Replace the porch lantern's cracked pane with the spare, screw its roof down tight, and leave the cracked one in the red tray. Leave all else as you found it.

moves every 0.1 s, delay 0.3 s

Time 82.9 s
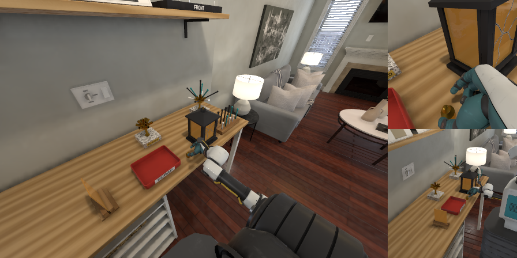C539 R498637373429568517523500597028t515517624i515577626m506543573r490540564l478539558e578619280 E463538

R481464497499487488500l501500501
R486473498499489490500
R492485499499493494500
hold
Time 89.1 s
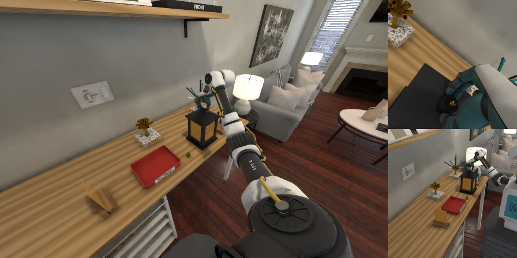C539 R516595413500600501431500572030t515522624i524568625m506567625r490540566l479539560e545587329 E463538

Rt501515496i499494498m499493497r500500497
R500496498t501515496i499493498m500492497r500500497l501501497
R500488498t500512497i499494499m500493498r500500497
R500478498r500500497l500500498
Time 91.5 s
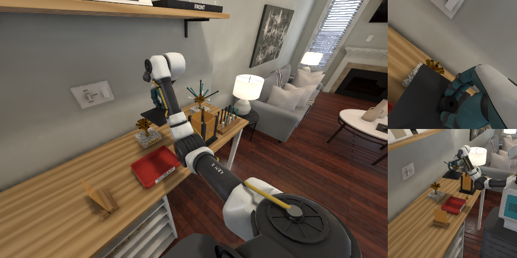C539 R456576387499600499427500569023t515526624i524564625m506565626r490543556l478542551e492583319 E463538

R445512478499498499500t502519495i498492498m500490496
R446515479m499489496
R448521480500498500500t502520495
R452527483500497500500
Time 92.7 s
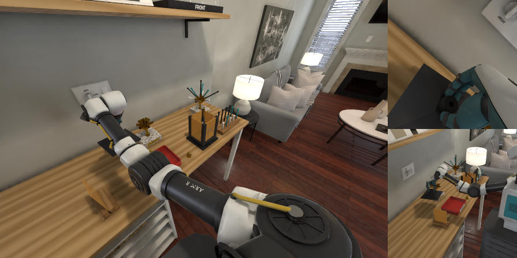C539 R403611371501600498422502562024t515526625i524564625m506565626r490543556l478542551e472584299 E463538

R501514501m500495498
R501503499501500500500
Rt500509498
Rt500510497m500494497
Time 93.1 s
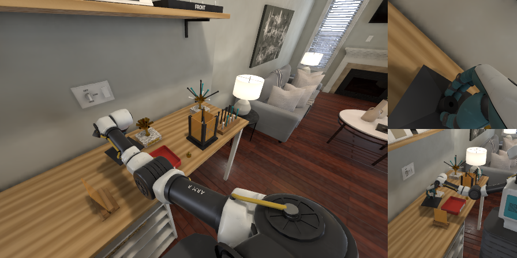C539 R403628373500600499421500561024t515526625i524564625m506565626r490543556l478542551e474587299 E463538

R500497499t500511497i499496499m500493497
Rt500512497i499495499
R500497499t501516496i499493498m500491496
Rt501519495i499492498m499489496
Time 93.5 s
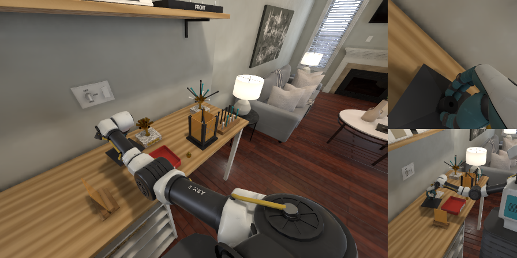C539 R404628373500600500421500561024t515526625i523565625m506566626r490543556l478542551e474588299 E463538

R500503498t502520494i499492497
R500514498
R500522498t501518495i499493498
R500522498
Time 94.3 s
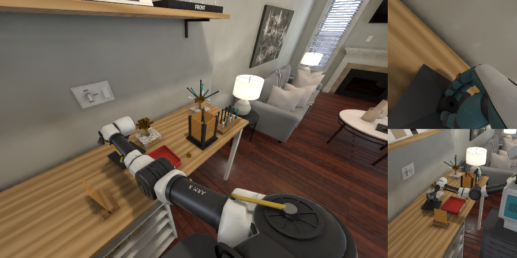C539 R403636374500600500421500561023t515527624i523564625m506565625r490543556l478542551e474588299 E463538

Rt501515496i499494498m500491496
Rt501514496
Ri499495499
R500498498t500510498i500496499m500494498
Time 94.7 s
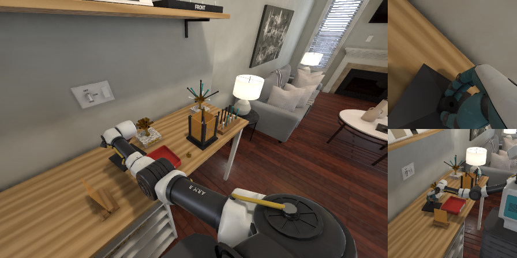C539 R403641374500600500421500561024t515526624i523564625m506565625r490543556l478542551e475589299 E463538

Rt500504499i500499499m500498499
R500497498t500499500i500501500m500501500
R500496498t500497500i500503500m500503500
R500494498t500496500i500505500m500505500
R500486498t500494500i500507500m500507500r500498504l501498502
R502477498t500497500r500499504l501498505
R510463498500500501500r500498507l500499504
R521454497l500499503
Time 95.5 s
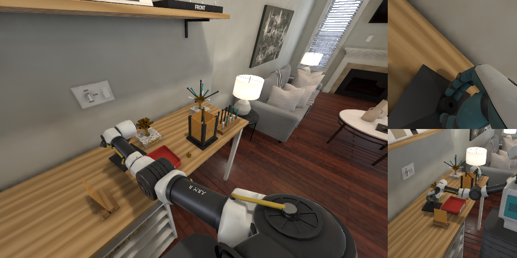C539 R403639374500600500421500561032t515522624i524568625m506569625r490543556l478542551e474589299 E463538

R535455499499500501500r500501503l500500502
R546461500499501501500i500501501r500500502
R553469502499501501500r500500502l501500502
R557473503
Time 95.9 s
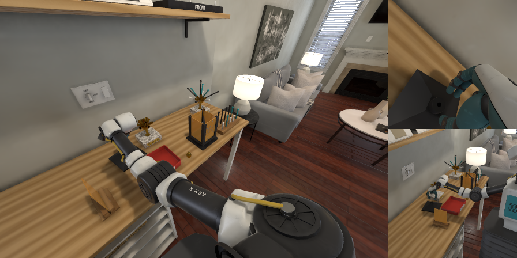C539 R407627373499600500421499561038t515520624i523572625m506574625r490540563l478540556e476592298 E463538

R558477505500501500500r500500502l500500502
R559480506
R558483507501501499500l500500501
R559484508
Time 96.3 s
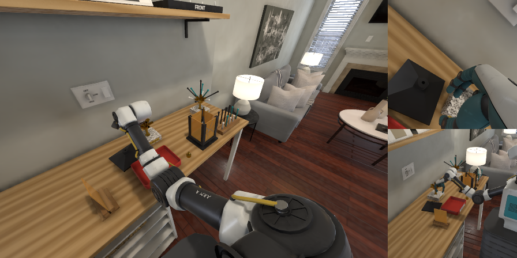C539 R427614374497600500422498562039t515520624i524574626m506574625r490541565l479539558e483601300 E463538

R559485509501501498500
R560486510
R560488510501502499500
R559488511501502499500
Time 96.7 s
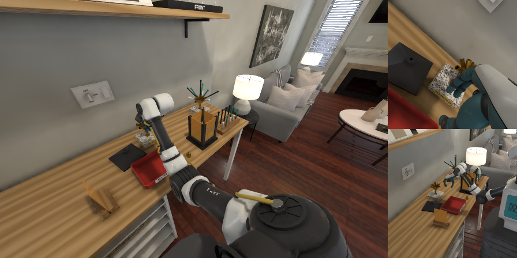C539 R453607378497600501422497563039t515520624i524573626m506574625r490541566l478539559e502608308 E463538

R558490511501502499500
R558491512501502498500
R558491514
R558492515500502499500
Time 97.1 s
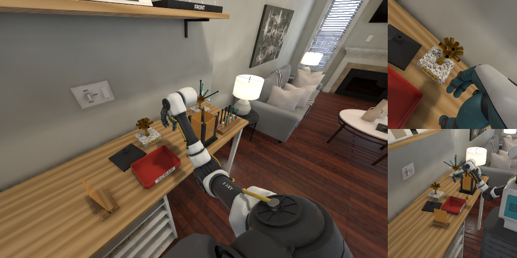C539 R477602383499600503424497565039t515520624i524573626m506574625r490541566l478539559e526608316 E463538

R557493517500502499500
R556495519500503499500
R554496522500503500500
R550498524499504501500
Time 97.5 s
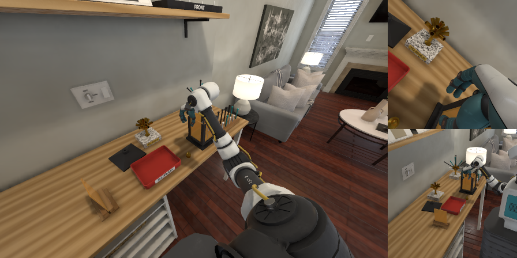C539 R500600389501600504426498567039t515520624i524573626m506574625r490541566l478539559e554600319 E463538

R539500523498503501500
R525501519498503501500
R511500511
R504500506499501500500
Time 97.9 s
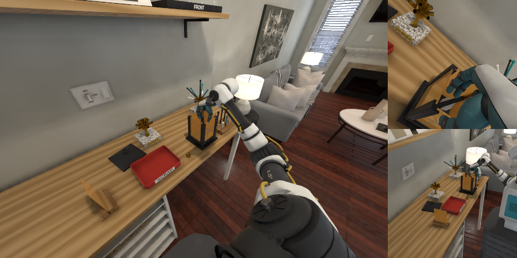C539 R521599398501600502429499570039t515520624i524573626m506574625r490541566l478539559e570589319 E463538

R499500501499500500500
Rm501500500
R499498498
R499502498t500505500i500493500m501495500
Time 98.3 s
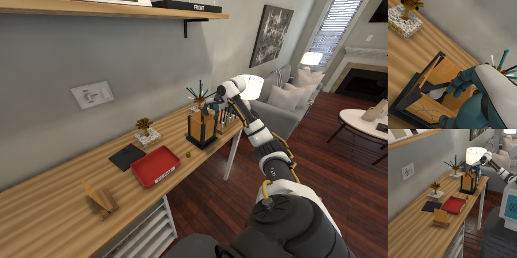C539 R526600402500600500430500571039t515520624i524573626m506573625r490541566l478539559e570588320 E463538

R498510499500501500500m500495500
R499516499t500505500m500495500
R500518499t500502499i500497499m500499499
R500516499t501508498i500495498m500496498r500500498l501500499
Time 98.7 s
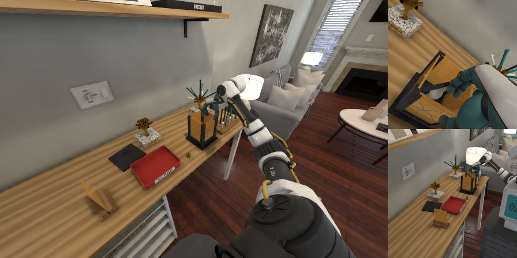C539 R526600402500600500430500571036t515521624i524572626m506572625r490541566l478539559e570588320 E463538

R500515499t501515497i499493498m500493498r500500497l501500497
R499511499t500501500i500499500m500500501r500499500l501500500
R499505498t500504499i500499500m500498500r500500499l500500499
Rt499493502i501505501m500503501r500500502l500500502
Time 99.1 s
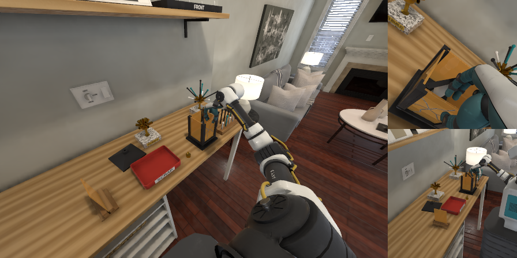C539 R526608402500600500431500572021t516529623i523563624m506566624r490541565l479539559e571591317 E463538

Rr500500501
hold
Rt500504501i500497501m500496501
Rt500505500
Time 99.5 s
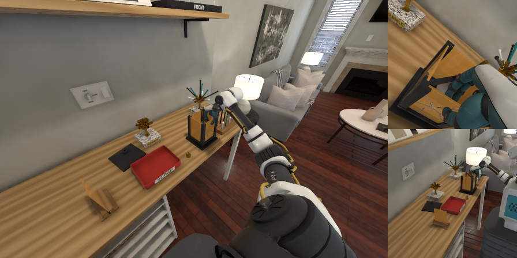C539 R526611402500600500431500572016t515533623i523563625m506564624r490540565l479539558e571592317 E463538

Rt500506500i500495500m500495500
Rt500506500i500493500m500494500
Ri500494500m500494500
Rt500505500i500494500m500494500
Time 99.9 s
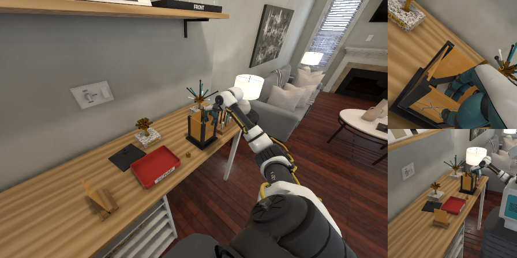C539 R526611402500600500431500572016t515532625i524563626m506563626r490540566l479539559e571592317 E463538

Rt500505500i500493500m500494500
Rt500505500m500494500
Rt501506498i499497498m500498498
Rt501514494i498494496m499495496r500500497l500500498
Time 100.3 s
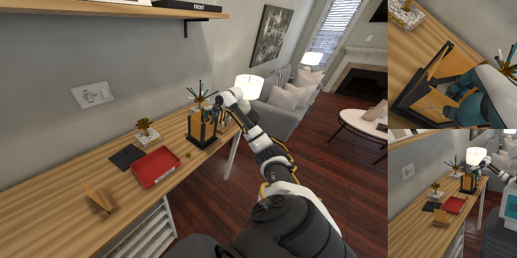C539 R526611402500600500431500572003t515538625i524556626m507556626r490540566l479539559e571592317 E463538

Rt502521490i497490495m499491494
Rt503521491r500500497l501500497
R500496499i497489496m499490495r500500497
R500486499r500500497l501501498
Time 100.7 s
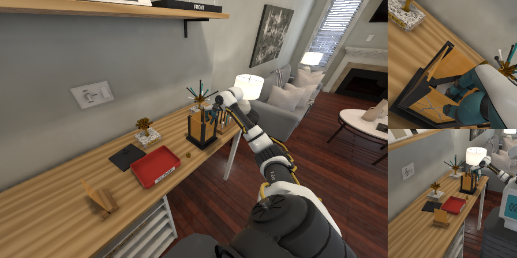C539 R526611402500600500431500572000t515540624i524554625m506554625r490540565l479539558e571592317 E463538

R500474498r500500497l501501498
R499462498r500500497l500500498
R500456498l500500498
R500453499r500501497l500500498
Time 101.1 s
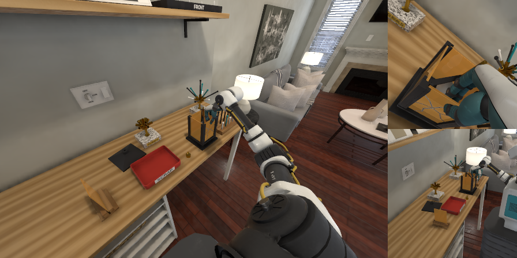C539 R526610402500600500431500572000t515540624i524554626m507554625r490540562l479540556e571592317 E463538

R500453499
R499453498l500501498
R499454498
R499458498r499501499
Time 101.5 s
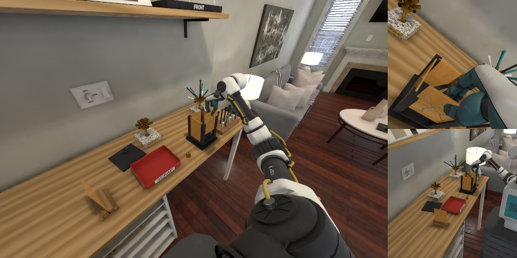C539 R526594402500600500431500572000t515540624i524554626m506554625r490540558l479540553e568587322 E463538

R498462497
R490472490501497500500
R479481482503492501500r500502499l500501500
R465489474504486502500
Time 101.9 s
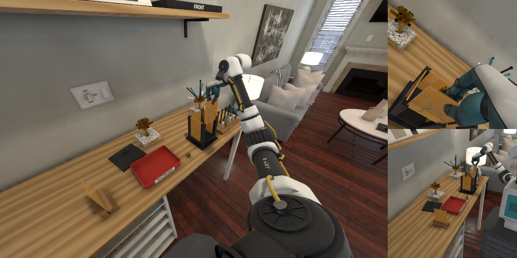C539 R526575402499600500431500572000t515540624i524554626m506554625r490541557l478541551e556579329 E463538

R457494468505482504500
R451500466505477505500
R450507468504473506500
R451516473502470508500
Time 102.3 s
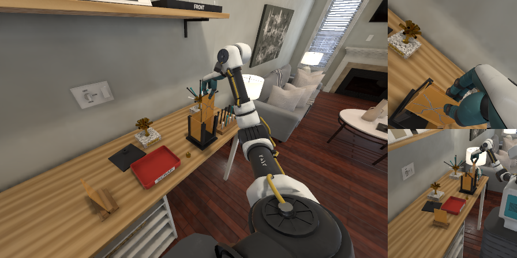C539 R516568396497600504422496562000t515540624i524554626m506554625r490543556l478542551e554580329 E463538

R453526479500469509500
R456534484499470510500
R458539487498473509500
R459540487499477508500
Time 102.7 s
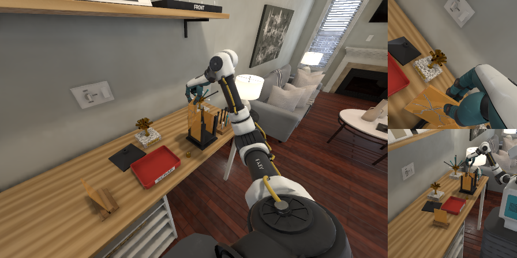C539 R496573384487599506405486529000t515540624i524554626m506554625r490543556l478542551e551586328 E463538

R459539486499479506500
R459538484500481505500
R461534484500484505500
R468527486501488504500
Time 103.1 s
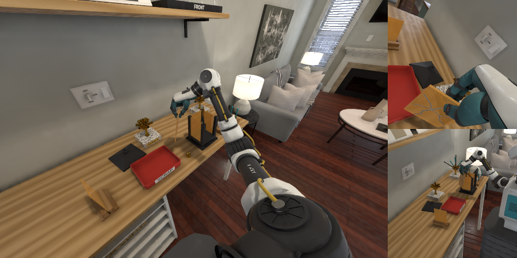C539 R481587380476597498403476498000t515540624i524554626m506554625r490543556l478542551e543593326 E463538

R478518490501491502500
R489508494
R496501496
R500498498
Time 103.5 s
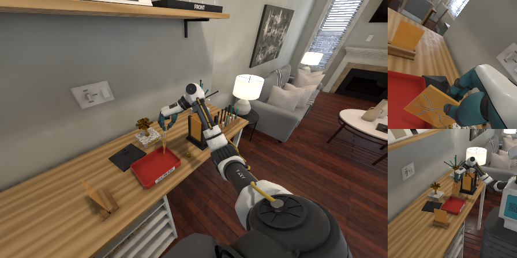C539 R465602374471595492408469474000t515540624i524554626m506554625r490543556l478542551e529600323 E463538

hold
hold
B499499503
B495494512
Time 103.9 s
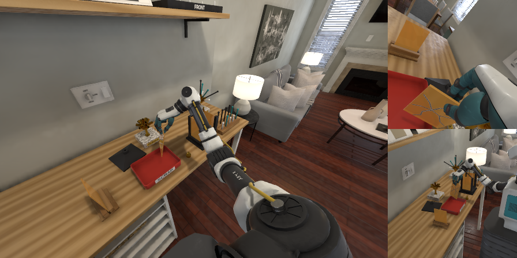C539 R463604373471595491409469472000t515540624i524554626m506554625r490543556l478542551e528600322 E463538

B489487525
B484481538
B480475549
B478470556
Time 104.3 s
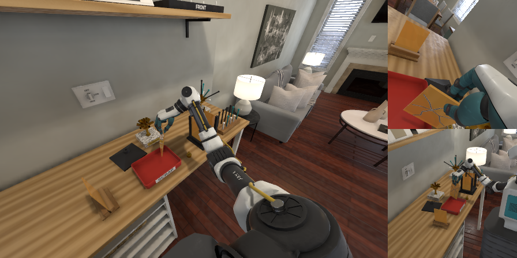C539 R463604373471595491409469472000t515540624i524554626m506554625r490543556l478542551e529600322 E463538

B476467561
B475467564
B475467564
B476468561
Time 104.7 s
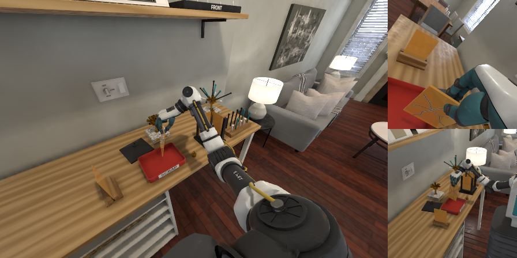C539 R464604373471595491409469472000t515540624i524554626m506554625r490543556l478542551e529600323 E463538

B478472555
Rt502519492i497488495 B482476547
B486482535
B491488523
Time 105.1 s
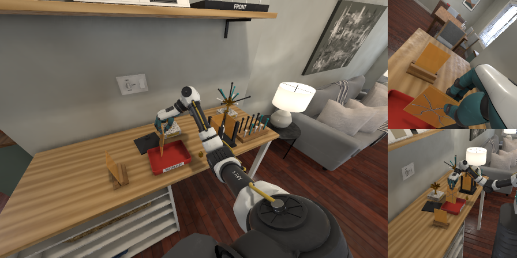C539 R463604373471595491409469472000t515540624i524554626m506554625r490543556l478542551e527600323 E463538

B496495510
hold
hold
hold
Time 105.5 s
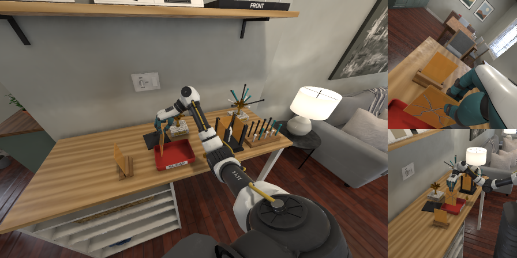C539 R462604373470595491409469472000t515540624i523554626m506554625r490543556l478542551e526600322 E463538

hold
hold
R498508496
R494519494
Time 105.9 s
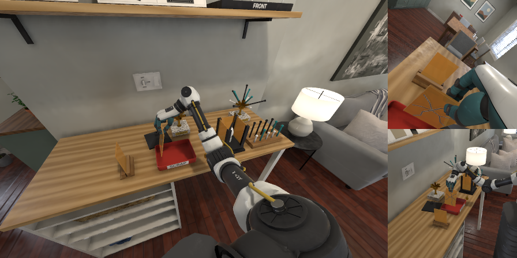C539 R463604373471595491409469472000t515540624i523554626m506554625r490543556l478542551e528600322 E463538

R492528493499500500500
R492528493
R494524494
R496516496
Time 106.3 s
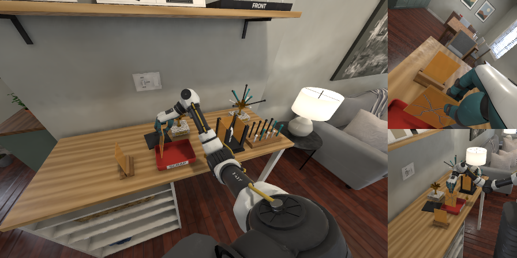C539 R462608372471595491409469472000t514540624i523554626m506554625r490543556l478542551e527602321 E463538

R497510497
R497508497
hold
R499500498
